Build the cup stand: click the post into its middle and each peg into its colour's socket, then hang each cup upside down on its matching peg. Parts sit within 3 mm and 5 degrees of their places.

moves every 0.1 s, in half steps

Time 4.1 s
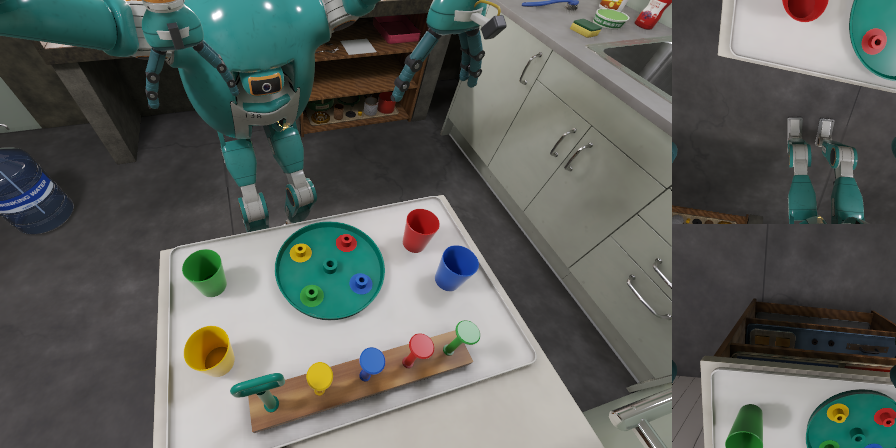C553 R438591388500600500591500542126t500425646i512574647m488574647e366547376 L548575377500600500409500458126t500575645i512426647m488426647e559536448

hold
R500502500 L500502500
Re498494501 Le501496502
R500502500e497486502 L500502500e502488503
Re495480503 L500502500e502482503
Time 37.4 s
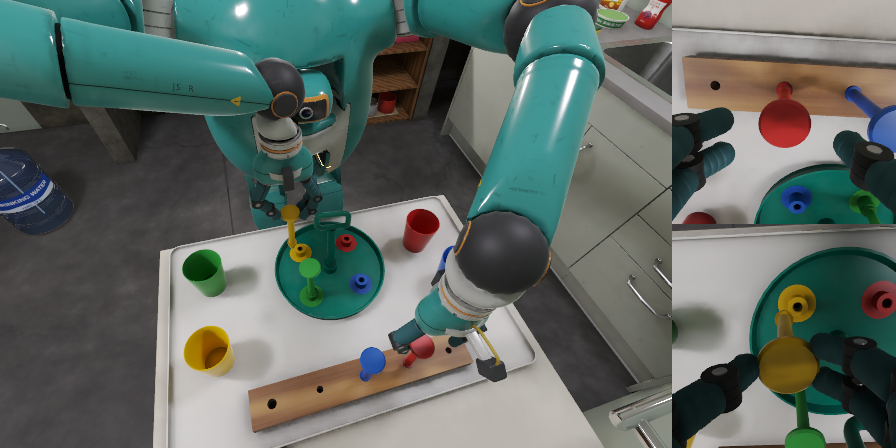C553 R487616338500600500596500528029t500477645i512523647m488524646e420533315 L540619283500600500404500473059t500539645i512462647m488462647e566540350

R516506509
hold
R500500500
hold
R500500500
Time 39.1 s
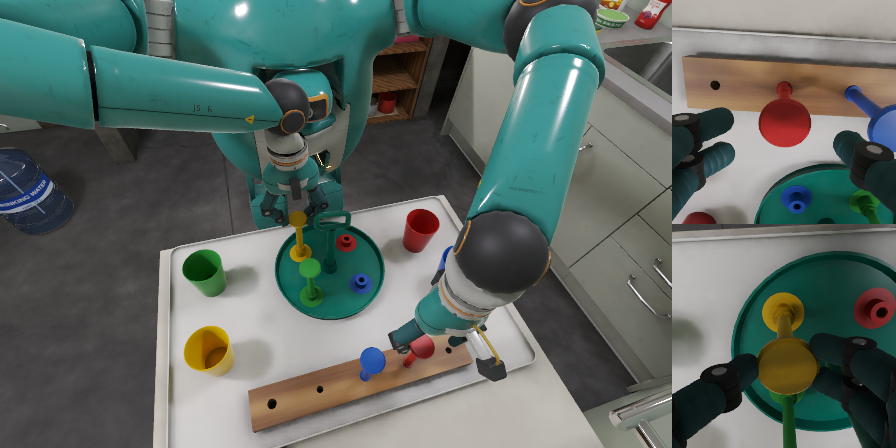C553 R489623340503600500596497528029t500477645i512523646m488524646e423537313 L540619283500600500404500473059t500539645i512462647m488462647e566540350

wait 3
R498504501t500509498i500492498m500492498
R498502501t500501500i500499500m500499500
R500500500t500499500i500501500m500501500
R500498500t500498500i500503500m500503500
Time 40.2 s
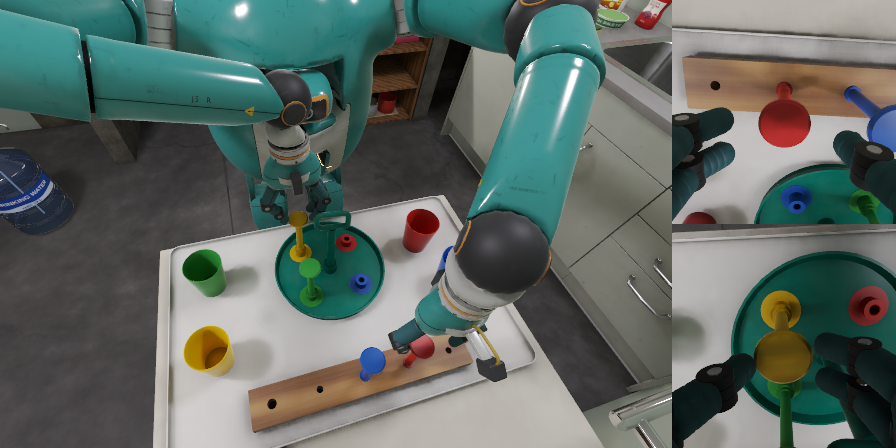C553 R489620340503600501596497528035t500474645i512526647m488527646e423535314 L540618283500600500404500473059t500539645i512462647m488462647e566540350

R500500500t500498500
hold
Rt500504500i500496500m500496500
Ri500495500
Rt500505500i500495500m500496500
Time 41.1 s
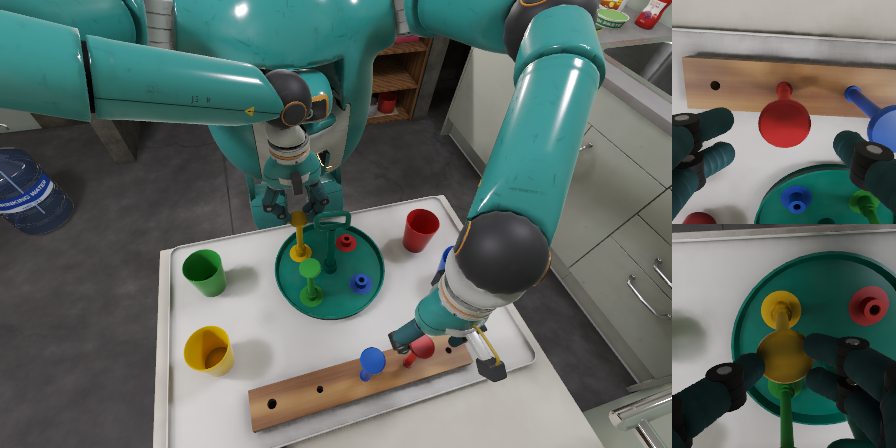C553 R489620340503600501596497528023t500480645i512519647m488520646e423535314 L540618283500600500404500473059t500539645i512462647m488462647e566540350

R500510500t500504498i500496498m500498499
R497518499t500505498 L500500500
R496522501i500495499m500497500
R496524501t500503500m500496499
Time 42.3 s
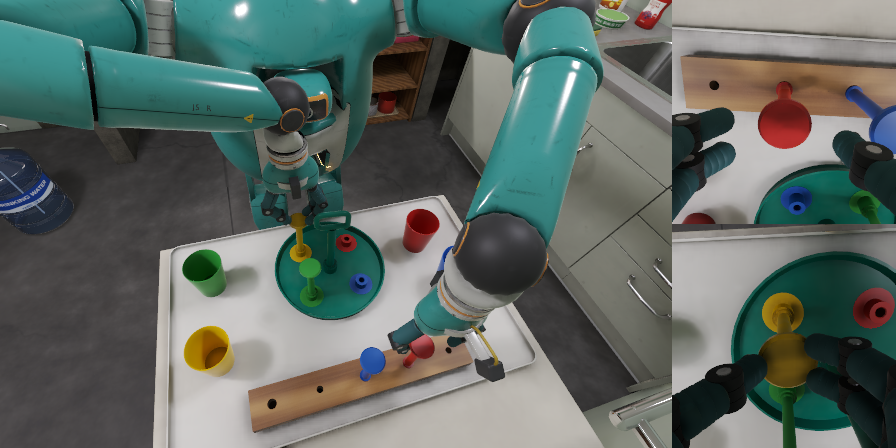C553 R489623340503600500596497528022t500481644i512520646m488521646e423537313 L540620283500600500404500473057t500537645i512464647m488463647e566540350

R502502499t500499500i500501500m500501500 L499520498500498500500i500505500m500505500
R500500500t500498500i500502500m500502500 L499522498t500495500i500505500m500505500
R500488500t500496500i500504500m500504500 L500520500t500495500i500505500m500505500
R500474500t500495500i500505500m500505500e497476509 L500516500i500505500m500505500
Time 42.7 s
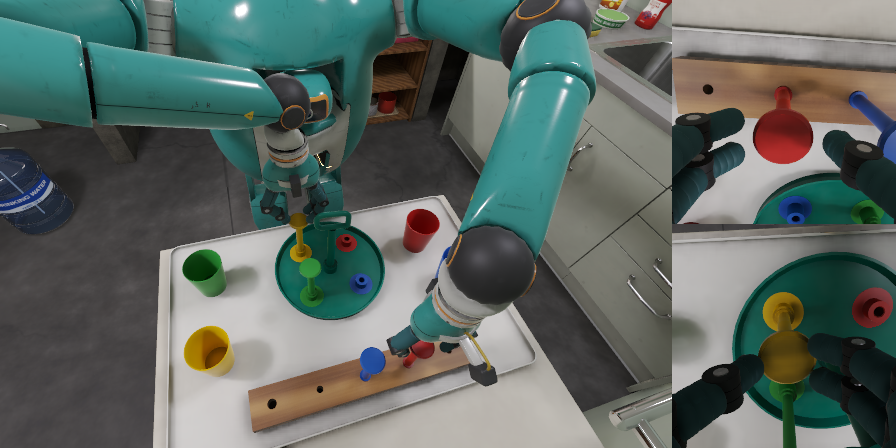C553 R489621340503600501596497528028t500478644i512523646m488524646e423537313 L540624283500600500404500472045t500531645i512469647m488469647e566543349

R500466500t500486501i500513500m500513500 Lt500495500i500505500m500505500
R500470500t500485501i500514500m500513500 Lt500495500i500505500m500505500
R500484500t500487501 Li500505500m500505500
Rm500506501 L500502500t500496500i500505500m500505500
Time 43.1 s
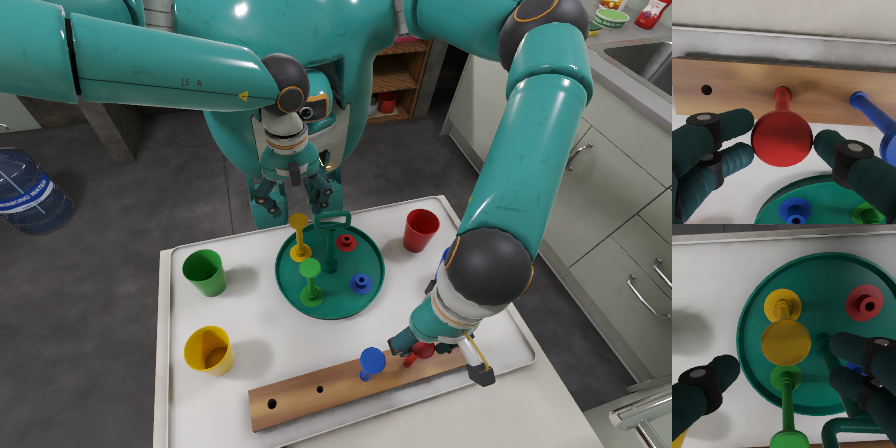C553 R489615340503600500596497528055t500464645i512536646m488536646e421532315 L540625283500600500404500472034t500526645i512475647m488475647e566543349

Rt500496501 Lt500496500i500505500m500505500
Lt500501500i500505500m500506500
Lt500496499i500503499m500503499
Lt500488496i500508497m500508497
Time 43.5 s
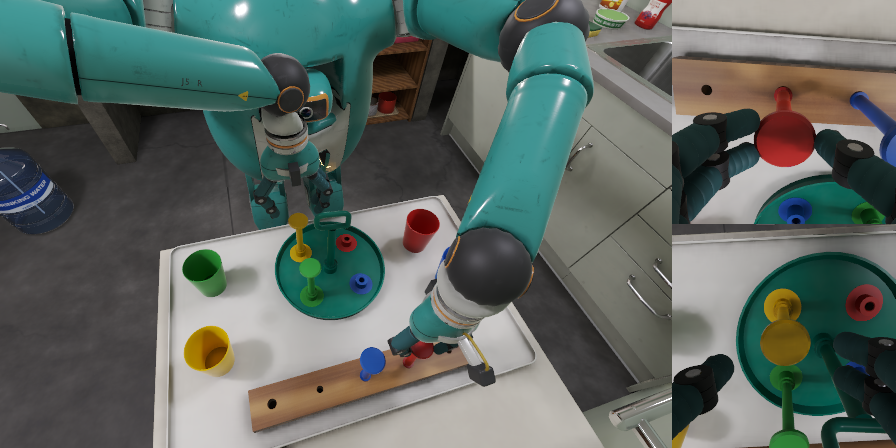C553 R489615340503600500596497528060t500461646i512537646m488538647e421532315 L540625283500600500404500472032t500527646i512478647m488478647e566543349

Lt500479493i500512496m500512496
Li500513495m500513495
R499496498 L500492500t500480493i500514495m500515495
R494486495 L500476500i500515495
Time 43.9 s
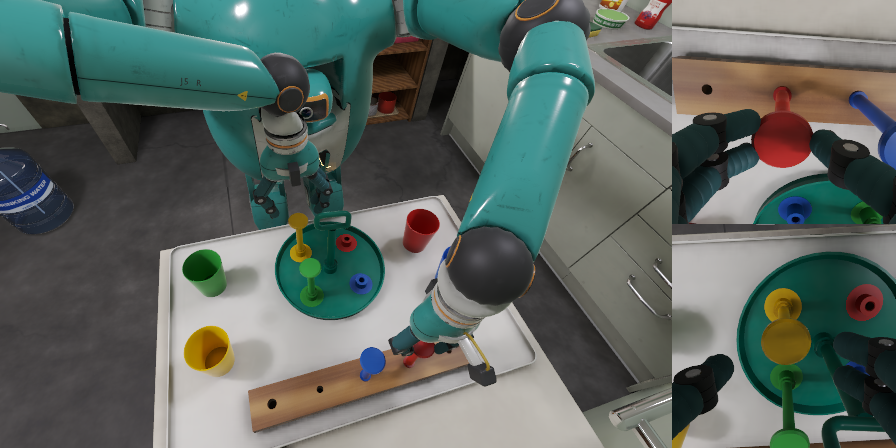C553 R489614339503600501596497528060t500461646i512537646m488538647e421532315 L540623283500600500404500472029t500524645i512478646m488478646e566543349

R487472487 L499464503
R481458479 L500464510
R481452472 L498468521
R485452467 L496474537
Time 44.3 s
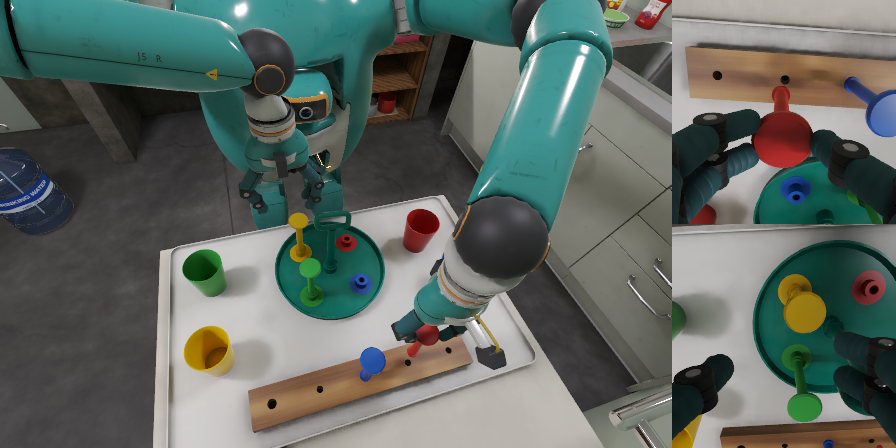C553 R484605334503600501596497528060t500461646i512537646m488538647e414528317 L539616286500600500404500472029t500524645i512478646m488478646e568537352

R492460460499500503500 L495476557
R498468455 L494474577501500502500
R508478451 L492472591e542444547
R516488445 L492472595e537444550
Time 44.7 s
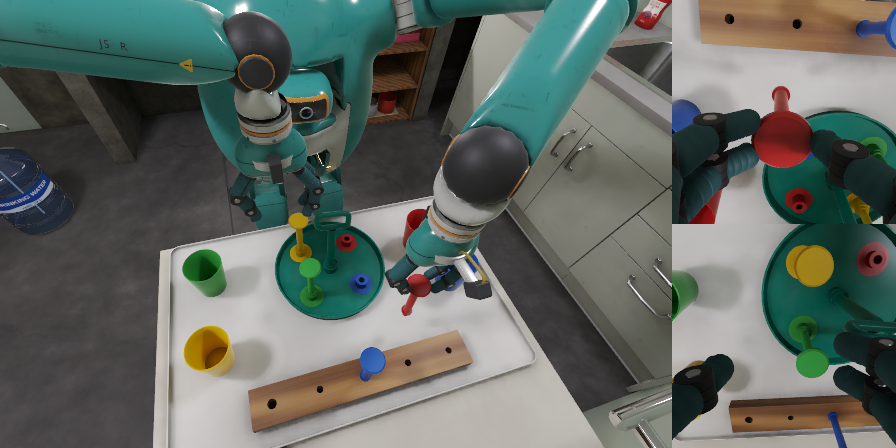C553 R485599324502600500596498528060t500461646i512537646m488538647e411527319 L538610304500600499404499472029t500524645i512478646m488478646e577526360

R522498441 L490474594
R532506434e532508490 L490478594
R537512431 L492484583
R537516431498500501500 L494490565
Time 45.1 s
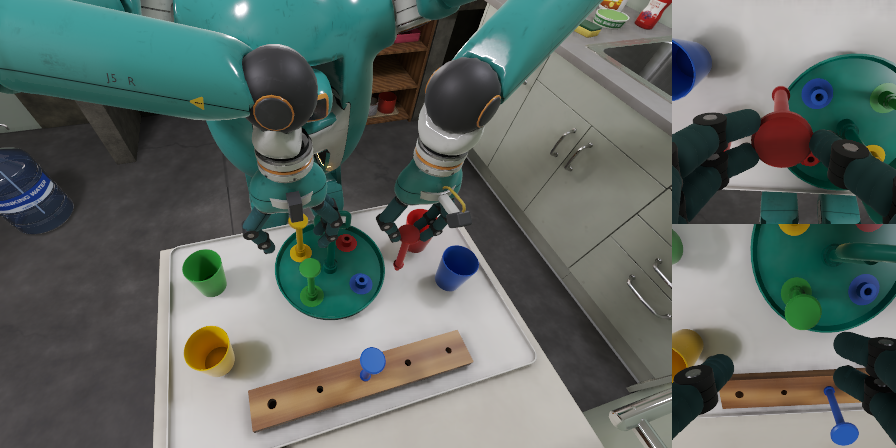C553 R492600309501600501596499528060t500461646i512537646m488538647e417530316 L535605323500600499404499472029t500524645i512478646m488478646e584517371

R536520429 L493494551
R536520429 L491496540
R536520432e546520490 L486500543
R535522430e550522492 L477508555e495484511
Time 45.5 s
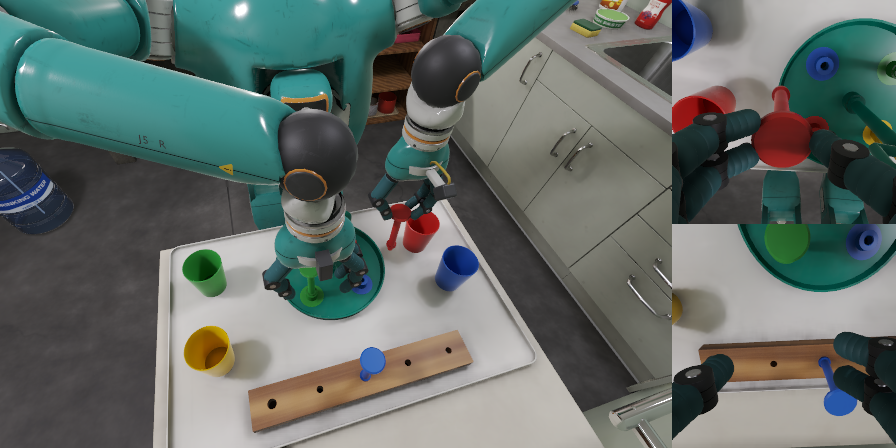C553 R500605294500600501596499528060t500461646i512537646m488538647e427535314 L533605333499600500404499472029t500524645i512478646m488478646e586514375

R533524431e552528494 L466518560e483482500
R531524432497500499500 L451528556
R529530436498500501500 L441542548503500501500
R526524443 L438546537
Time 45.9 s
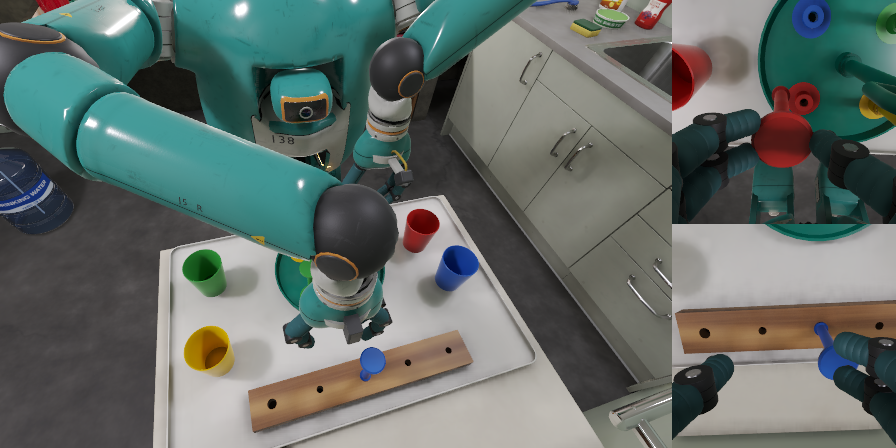C553 R506611279500600501596500528060t500461646i512537646m488538647e440543313 L521612345500600501404500472029t500524645i512478646m488478646e580512372

R523518455 L448540526
R514512471 L461528517
R507506485 L477516509
R503502493
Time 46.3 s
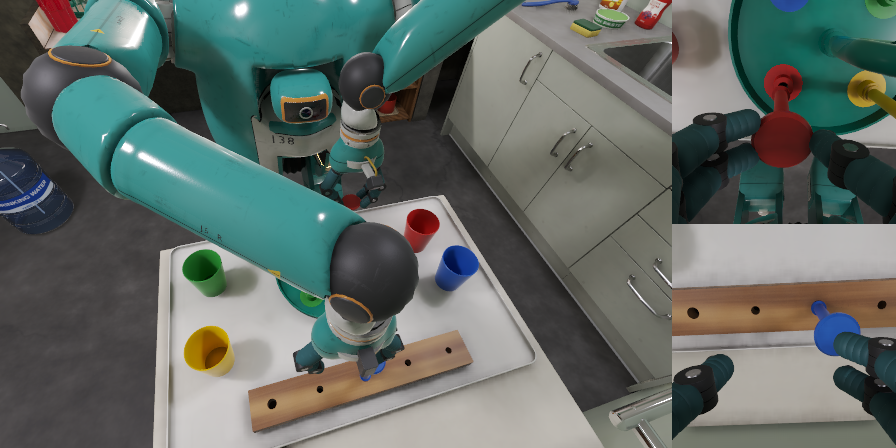C553 R509613274500600501596500528060t500461646i512537646m488538647e447547313 L514617348500600501404500472029t500524645i512478646m488478646e571513365

L500502500
hold
L500500500
L500500500
L502500499498502501500
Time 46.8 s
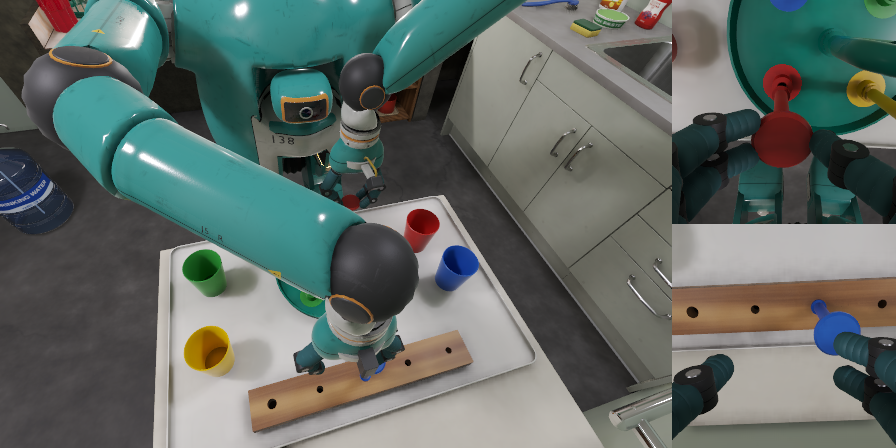C553 R509613274500600500596500528060t500461646i512537646m488538647e447547313 L514617348499600501404499472029t500524645i512478646m488478646e571514365

L502506499498500504500
L502512499
L502514499
L500514500e491502494
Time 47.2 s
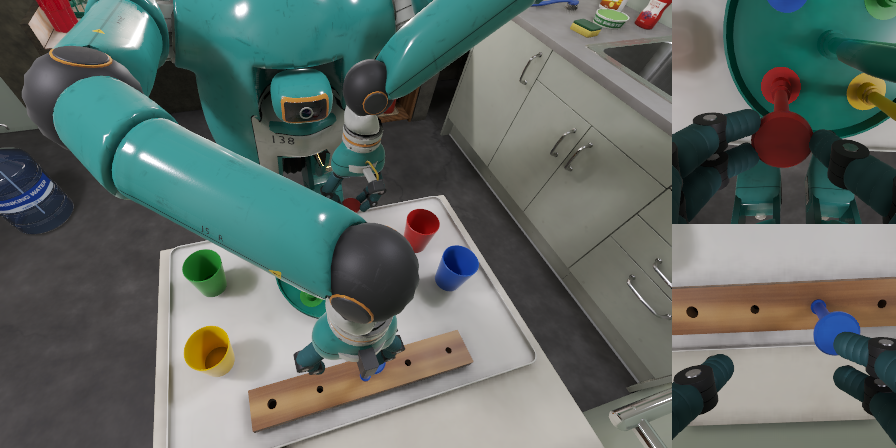C553 R509613274500600500596500528060t500461646i512537646m488538647e447547313 L514620348497600500404498472029t500524645i512478646m488478646e572515365

L500516500e488502494
L500518500
L500518500
hold
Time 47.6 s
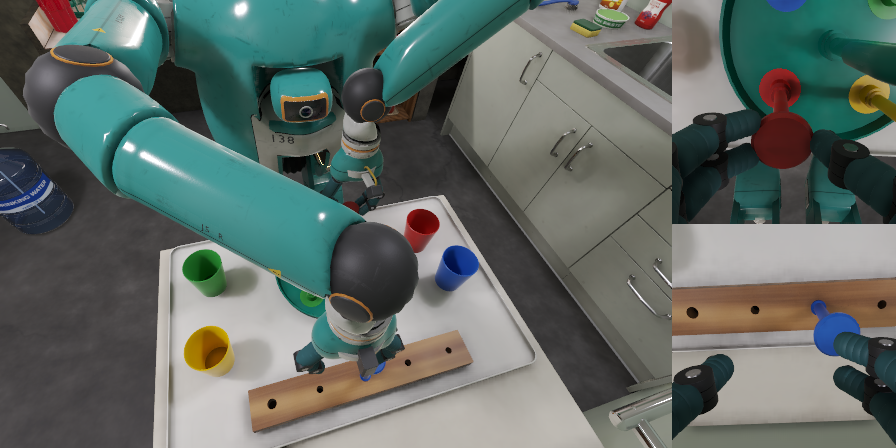C553 R509614274500600500596500528060t500461646i512537646m488538647e447547314 L514623348497600500404497472029t500524645i512478646m488478646e571515364

hold
Li500513496
hold
Lt500490497i500507498m500507498
L501504502t500501500i500501500m500501500
L501502502t500502500i500499500m500499500
L500500500t500502500i500498500m500498500
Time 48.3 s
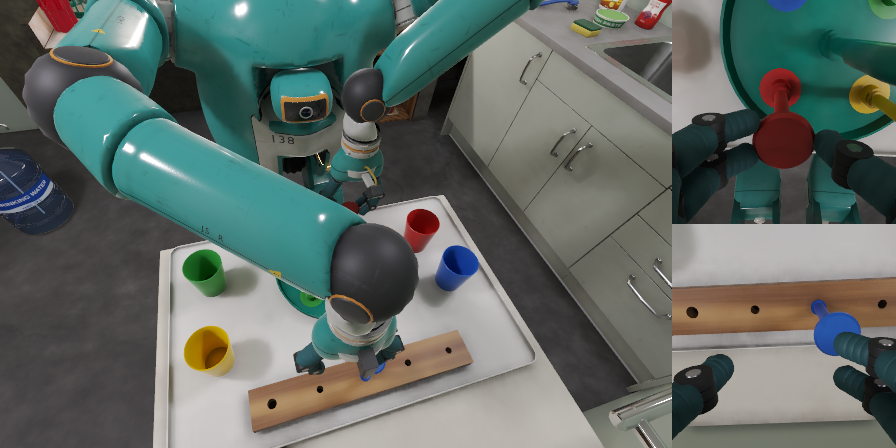C553 R509614274500600500596500528060t500461646i512537646m488538647e447547314 L514622348498600500404498472032t500527645i512477646m488477646e571515364

L500496500t500501500i500498500
L500486500
L500484500i500499500m500499500
L500492500i500498500m500498500
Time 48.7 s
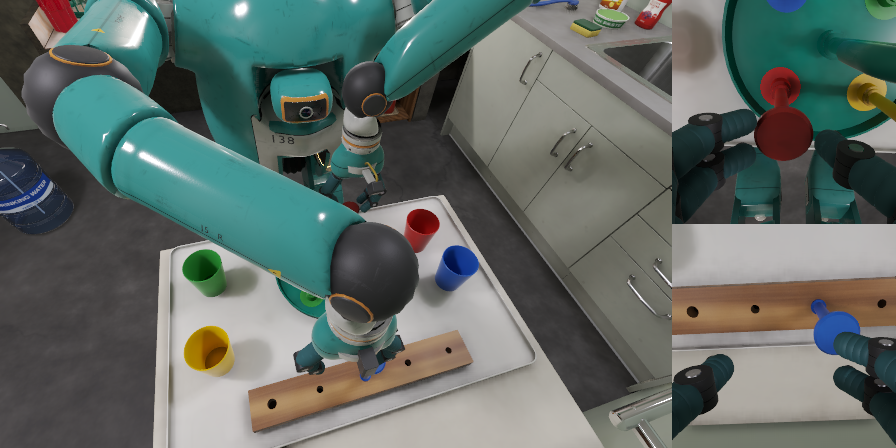C553 R509613274500600500596500528060t500461646i512537646m488538647e447547314 L514620348498600500404498472035t500527645i512476646m488475646e571514365

hold
hold
Lt500496500i500504500m500504500
hold
Lt500496500
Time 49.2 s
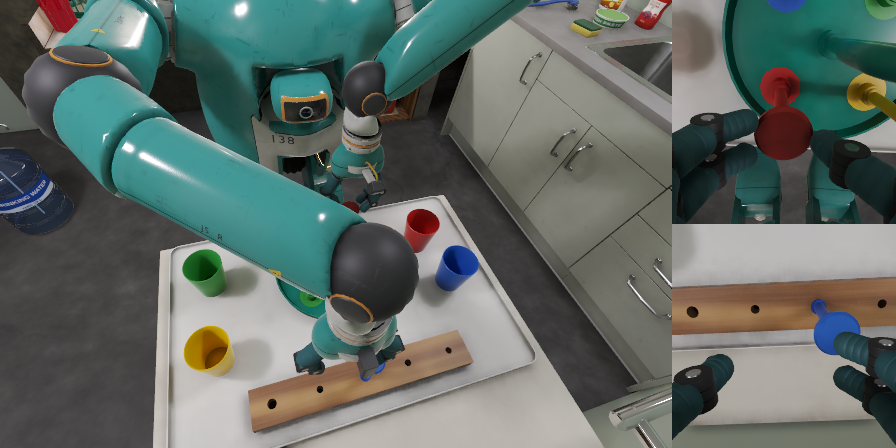C553 R509613274500600500596500528060t500461646i512537646m488538647e447547314 L514620348498600500404498472030t500524645i512477646m488477646e571514365

L500502500t500496500i500504500m500504500
Lt500496500i500504500m500504500
L500504500t500498500i500501500m500501500
L502510499t500492498i500505499m500506499
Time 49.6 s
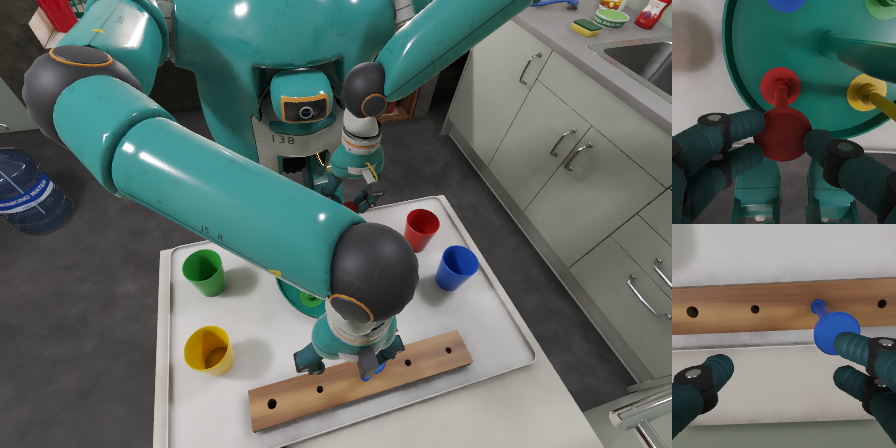C553 R509613274500600500596500528060t500461646i512537646m488538647e447547314 L514621348498600500404498472023t500521645i512481646m488480646e571515365

L503516501t500495498i500503499m500504499
L504520502t500496499
L505526504
L505530504m500503500
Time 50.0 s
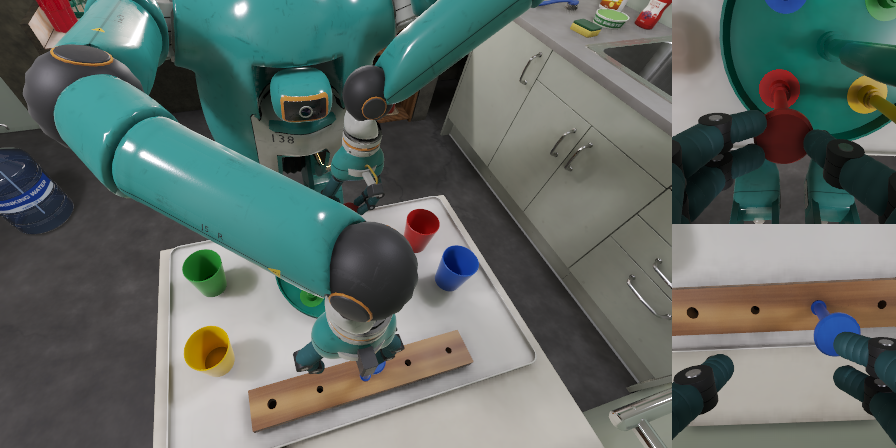C553 R509614274500600500596500528060t500461646i512537646m488538647e447547314 L514622348497600499404497472022t500521645i512482645m488481646e571515364

L506534505
L507528503
hold
hold
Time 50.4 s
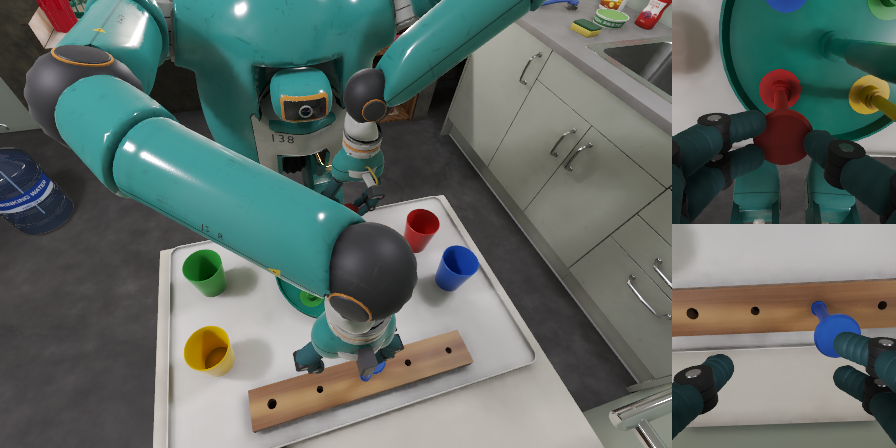C553 R509614274500600500596500528060t500461646i512537646m488538647e447547314 L514623348497600499404497472022t500521644i512481645m488481645e571516364

hold
R513502498 L503514501502502496500t500497499m500502500
R524506503 L500504500t500499500i500501500m500501500
R526508506 L500502500t500501500i500499500m500499500
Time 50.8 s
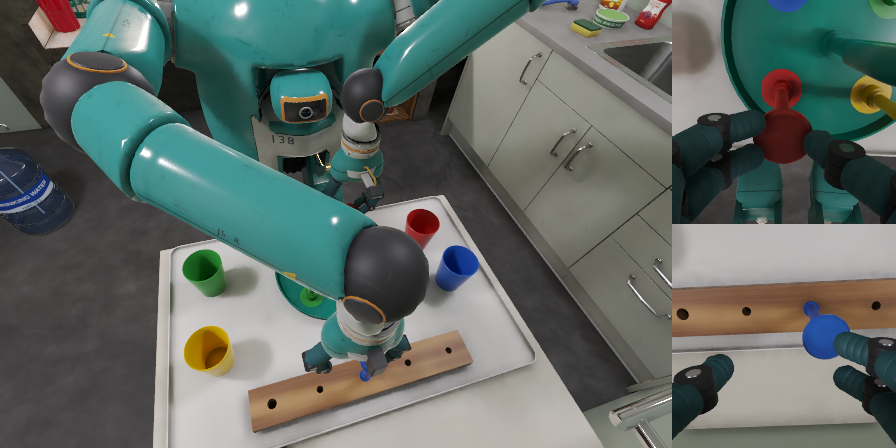C553 R512615275500600501596500528060t500461646i512537646m488538647e449548314 L514622348498600500404498472023t500521644i512481645m488480645e571516363

R525508505497500499500 L500500500t500503500i500498500m500498500
R526510506 L500488500500500500500t500504500i500497500m500497500
R526512506 L500474500t500505500i500495500m500495500
R523512506 L500468500t500513501i500487501m500487501e507480517
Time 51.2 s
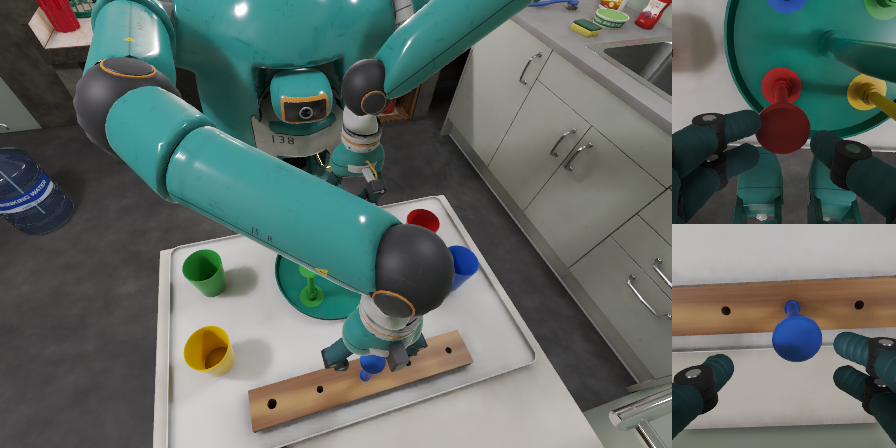C553 R518617276500600499596500528060t500461646i512537646m488538647e455550315 L514618348498600500404498472031t500525644i512477645m488477646e572515365

R519512506e521502505 L500470500t500520501i500479501m500479501e504482517
R512508504 L500484500t500526501i500473501m500473501e504490509
L500494500i500479500
Li500487500
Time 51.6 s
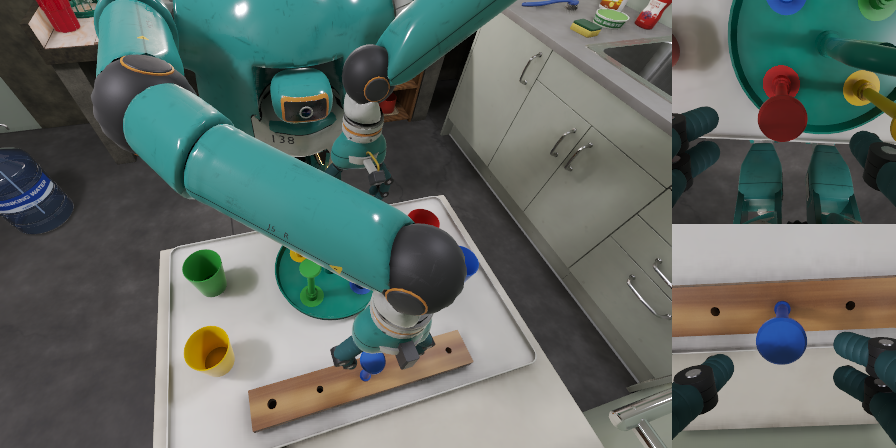C553 R520618276500600499596500528060t500461646i512537646m488538647e458550317 L514615348498600500404498472083t500551646i512451647m488451647e572512367

hold
Lt500502500
hold
R501506502t500505500i500495501m500495500
